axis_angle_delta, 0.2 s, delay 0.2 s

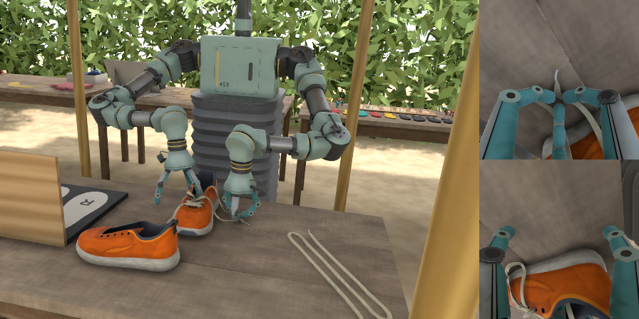R 406 -87 26, 8 15 -98, -55 83 8, 142, tips 0 -82 146, 71 41 146, -72 41 147. L 455 104 3, -1 -1 -100, 100 -4 0, 14, tips 0 15 133, 13 -7 133, -13 -8 133. Base. Camera 1478 313 535, -93 -19 -32, -22 97 5

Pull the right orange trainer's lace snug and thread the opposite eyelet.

right position: 0.0 -0.1 -0.3; rotation: -0.86 0.50 -0.08 1.1; thumb: 0.0 0.0 0.0; index: 0.0 0.0 0.0; middle: 0.4 -0.3 0.2
left position: 0.0 0.0 -1.1; rotation: 0.08 0.24 -0.97 0.3; gripper: 1.4; thumb: 0.0 0.0 -0.1; index: 0.0 0.0 0.0; middle: 0.0 0.0 0.0
base: 0.0 0.0 0.0
